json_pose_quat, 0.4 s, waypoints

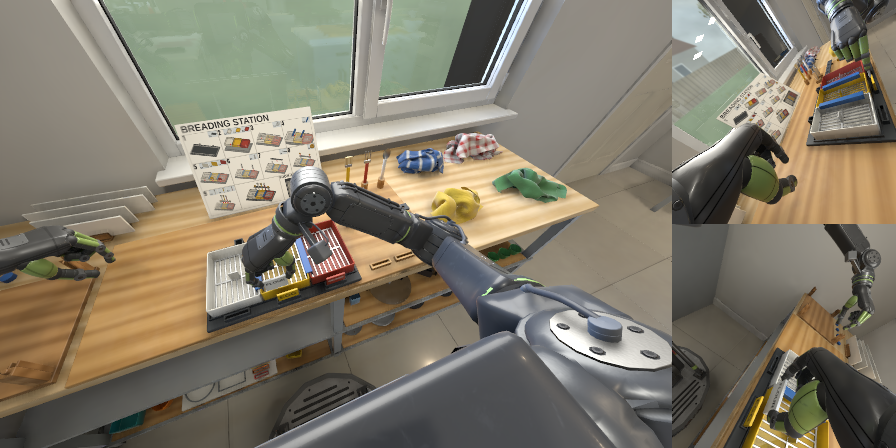R 355 18 939, -1 0 -100, -1 100 0, 29, tips 15 15 124, 15 75 125, 6 45 63, -10 43 56, -22 42 51. L 482 336 979, 14 -21 -97, -56 79 -26, 9, tips 15 -30 125, 16 -64 125, 6 -43 74, -10 -40 66, -21 -39 60. Base. Camera 96 -25 1371, 62 -23 -75, -35 -94 0
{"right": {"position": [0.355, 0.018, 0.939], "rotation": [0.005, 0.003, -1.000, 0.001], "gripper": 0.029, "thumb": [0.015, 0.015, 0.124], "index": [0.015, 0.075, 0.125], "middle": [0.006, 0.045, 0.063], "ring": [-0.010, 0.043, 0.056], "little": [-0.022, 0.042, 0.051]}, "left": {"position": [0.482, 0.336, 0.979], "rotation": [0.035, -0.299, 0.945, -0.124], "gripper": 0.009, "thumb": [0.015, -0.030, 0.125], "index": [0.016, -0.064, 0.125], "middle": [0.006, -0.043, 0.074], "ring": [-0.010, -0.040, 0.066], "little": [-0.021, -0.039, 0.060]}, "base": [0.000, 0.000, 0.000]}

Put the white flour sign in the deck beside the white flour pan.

{"right": {"position": [0.353, 0.114, 0.912], "rotation": [0.003, 0.002, -1.000, -0.003], "gripper": 0.014, "thumb": [0.016, 0.033, 0.121], "index": [0.017, 0.057, 0.122]}, "left": {"position": [0.482, 0.337, 0.979], "middle": [0.006, -0.044, 0.074]}}
